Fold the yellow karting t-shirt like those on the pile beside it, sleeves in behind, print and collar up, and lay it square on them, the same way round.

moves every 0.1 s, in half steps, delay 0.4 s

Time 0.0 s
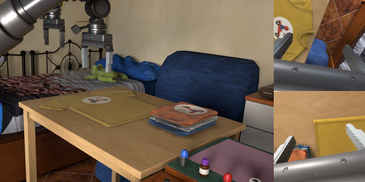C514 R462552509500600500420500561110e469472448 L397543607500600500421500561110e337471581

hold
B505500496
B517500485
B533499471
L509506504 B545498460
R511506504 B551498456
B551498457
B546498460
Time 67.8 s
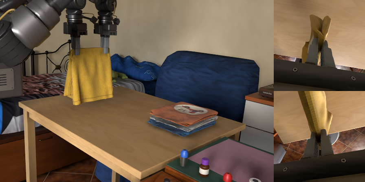C514 R435544552503600502569500427008e463462496 L462544578500600500569500428007e396473576

hold
hold
hold
hold
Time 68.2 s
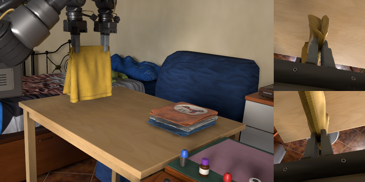C514 R435542552503600502569500427008e463461496 L462543578500600500569500428007e396473575

hold
hold
hold
R502498498502494500500 L497498503500496500500
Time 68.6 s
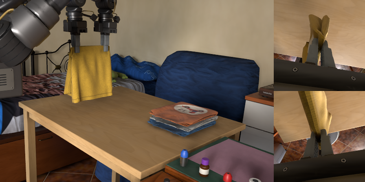C514 R435542552503600502569500427008e463461496 L462542578500600500569500428007e396473575

R505496495502488500500 L495494505500492500500
R506492492500486500500e502492483 L494492508500488500500e489490507
R506492490500486500500e500492484 L493492506500486500500e487488507
R506492490500484500500e502494483 L491492506500484500500e488490509
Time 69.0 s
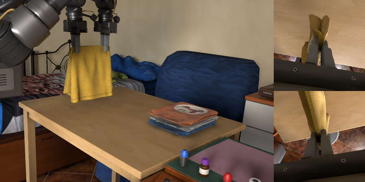C514 R435543552503600502569500427008e463461496 L462542578500600500569500428007e396473576

R508492490500480500500e504496483 L489490507500482500500
R510490491500478500500e504494483 L487490507500480500500
R512490491500478500500e504494481 L487490505500478500500e486486509
R512488489500478500500 L487490505500476500500e484486510
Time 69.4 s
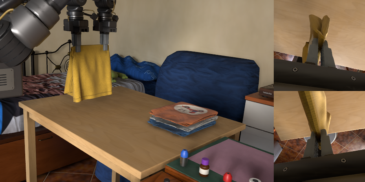C514 R436541550503600503576500435008e464460493 L461541579500600500575500434007e394471577

R511488487500476500500 L485488506500474500500e486488509
R513488487500472500500 L482486504498472500500e484486512
R513488487500472500500 L482488502500472500500e482484510
R515488486500472500500 L480488501500472500500e482486512
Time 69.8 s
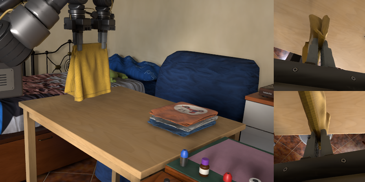C514 R438539548502600504584500446008e465459489 L458539580500600500584500446007e392469579

R515488486500470500500 L479488499500472500500e484488512
R517488486500468500500 L477486497500468500500e480486513
R517488486500468500500 L477488497500468502500e477484509
R517488486500468498500 L476488493500468502500e479486509
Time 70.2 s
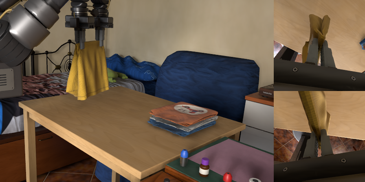C514 R441537546501600504593501463008e466458484 L455537581501600500593499463007e388466582

R517488486500468498500 L475488491500468500500e478484511
R518488488498468500500 L473488488500466500500e474482512
R518488488498466500500 L473488488498466500500e476484512
R518490488500466500500 L472490484498466500500e477484509
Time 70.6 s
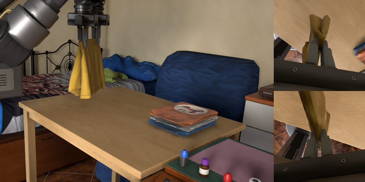C514 R444535543500600505599501484008e466457480 L450535580500600500599500484007e384463584

R515490486502466500500 L473490481500466500500e477484507
R515490486500466500500 L475490479500468500500e479486505
R515490486500466500500 L474490477500468500500e481486504
R514490489500468500500 L472490476498468500500e480484502
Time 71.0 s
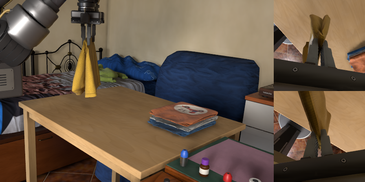C514 R448532540499600504600500508008e467456476 L445532578500600500600500507007e379459586

R514492491500468498500 L474490475498468500500e482486502
R512492489500468498500 L475492473500468502500
R512492489500470500500 L475494473500468502500
R512494489500472500500 L477494472500470500500e486492503
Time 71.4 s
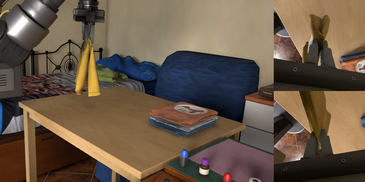C514 R451530538498600504595500531008e467455472 L440530574501600500595499530007e375456588

R510494490500472500500 L479494472500472500500e484488500
R506494492500472500500 L479494470500474500500e487488497
R506494492500474500500 L479494470498474500500e492494500
R506496492500476500500 L481494471498476500500
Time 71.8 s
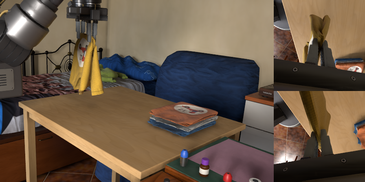C514 R454529536498600504586500551008e467454469 L435529568500600500586500550007e372455588

R506496492500478500500 L484496473500476500500
R505496493498478500500 L486496474500478500500
R505496493498480500500 L486496474500480500500
R503496493500482498500 L486498476498482500500
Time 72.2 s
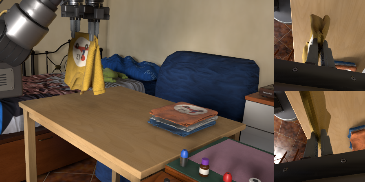C514 R456528534497600504575500566008e467454467 L431528562500600500576500565007e370453588

R503498495500484500500 L489498478498484500500
R501498496500486500500 L492498481500486500500
R501498496500488500500 L492498483500488502500e495492489
R502498498500492500500 L493498489
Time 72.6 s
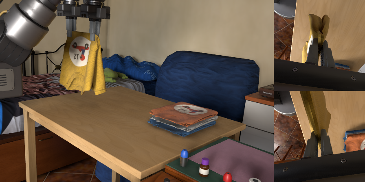C514 R457527532496600503565500576008e466453466 L428527557501600500565500576007e370453588

L497498495
L500500500500498500500
L500500502
hold
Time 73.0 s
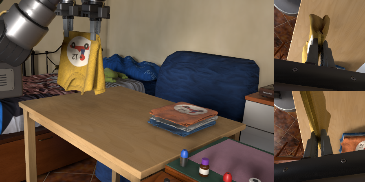C514 R457527532497600502557500582008e466453465 L426527554500600500558500582007e370452586

R498500498
hold
hold
hold
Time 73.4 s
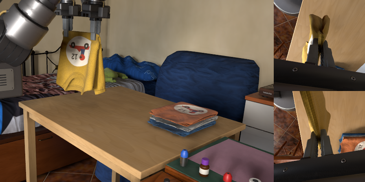C514 R457527532496600502557500582008e466453465 L426527553500600500557500582007e370452586

hold
hold
hold
hold
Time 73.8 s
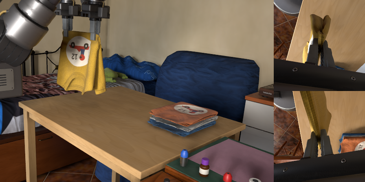C514 R457527531496600502557500582008e466453465 L426527553500600500557500582007e370452586

hold
hold
hold
hold
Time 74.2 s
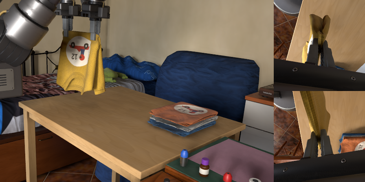C514 R457527531496600502557500582008e466453465 L426527553500600500557500582007e370452586

hold
hold
hold
hold
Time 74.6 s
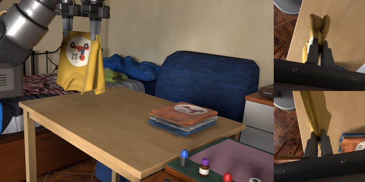C514 R457527531496600502557500582008e466453465 L426527553500600500557500582007e370452586

hold
hold
hold
hold
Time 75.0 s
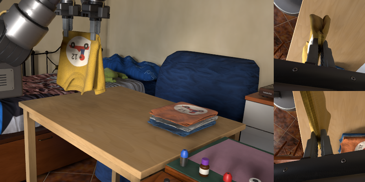C514 R457527531496600502557500582008e466453465 L426527553500600500557500582007e370452586

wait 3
B500500498
B500500491
B500500480
R502500498 B500500468
B500500458
L501500496 B500500449
B500500441
R500498498 B500500434
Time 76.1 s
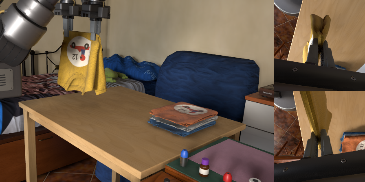C514 R458527528496600502560500580008e464453459 L428527551500600499560500580007e375452585

B500500428
L500498498 B500500424
R500500498 L500498498500502500500 B501500421
B501500420
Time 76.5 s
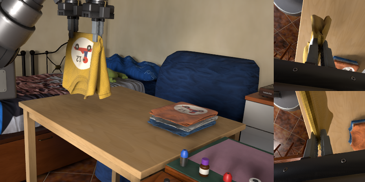C514 R463527510497600503572500569008e457453440 L436527537500600500572500569007e390452580

L500500500 B500500420
B500500423
R498498498500502498500 B500500427
B500500432
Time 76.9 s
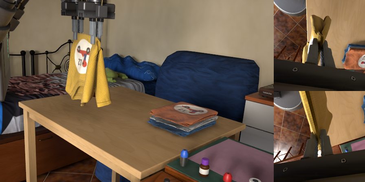C514 R463527484498600504586500551008e442453417 L444527516500600500586500550007e409452568

B500500439
B501500446
B501500455
R501500504 L501500504 B500500465
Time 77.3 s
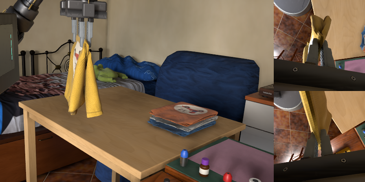C514 R458527458499600504595500530008e422453399 L447527494500600500596500529007e424452554

B500500476
R499498504500500500500 B500500488
R501498504 B501500497
L501500504 B504500500
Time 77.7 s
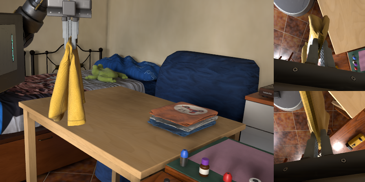C514 R452527442500600504599500515008e409453390 L446527480500600500599500514007e432452543

B506500501
B507500500
B505500500
hold
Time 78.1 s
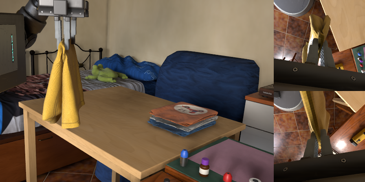C514 R450527440500600504599499512008e407453389 L446527477500600500599500511007e434452541

R496498501500500500500
R496498501 L496498501500500498500
hold
hold
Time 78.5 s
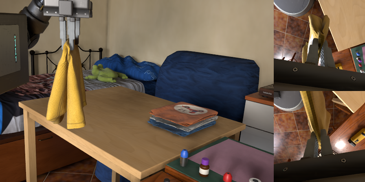C514 R453527439500600504599500512008e409453388 L449527477499600500599501511007e436452541

hold
hold
hold
hold
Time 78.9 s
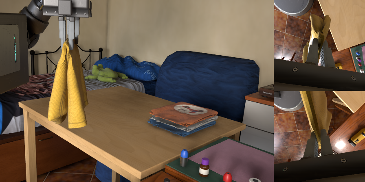C514 R453527439500600504599500512008e409453389 L448527477500600500599500511007e436452541

hold
hold
hold
hold
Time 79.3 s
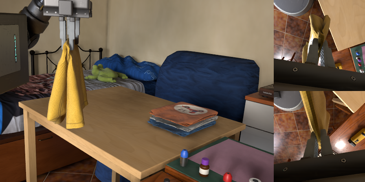C514 R453527439500600504599500512008e409453389 L448527477500600500599500512007e436452541

hold
hold
hold
hold
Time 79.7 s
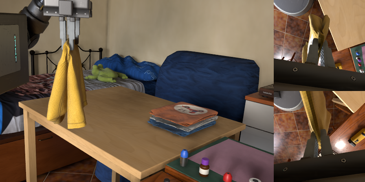C514 R453527439500600504599500512008e409453389 L448527477500600500599500512007e436452541

hold
hold
hold
hold
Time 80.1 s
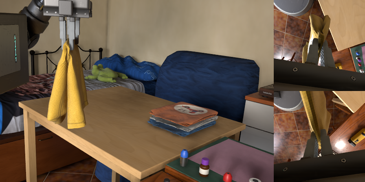C514 R453527439500600504599500512008e409453389 L448527477500600500599500512007e436452541

hold
hold
hold
hold
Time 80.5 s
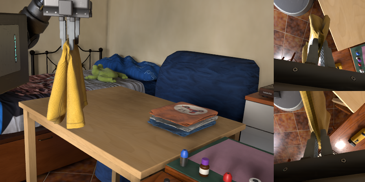C514 R453527439500600504599500512008e409453389 L448527477500600500599500512007e436452541

hold
hold
B500500497
B500500493
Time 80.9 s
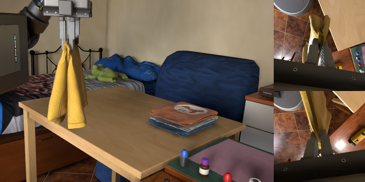C514 R453527439500600504599500512008e409453389 L448527477500600500599500512007e436452541

B500500493
hold
hold
hold
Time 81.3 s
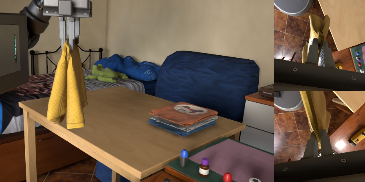C514 R452527439500600504599500511008e408453388 L448527477500600500599500511007e436452541

hold
hold
hold
hold
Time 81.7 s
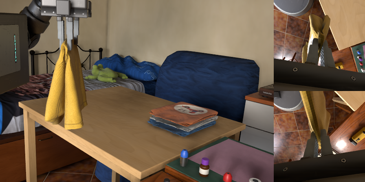C514 R452527438500600504599500511008e408453388 L448527476500600500599500510007e436452540

hold
hold
hold
hold
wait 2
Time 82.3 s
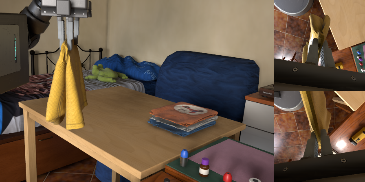C514 R452527438500600504599500511008e408453388 L448527476500600500599500510007e436452540

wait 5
B499500500
B491500500
B481500500
B478500500
B485500500
B495500495
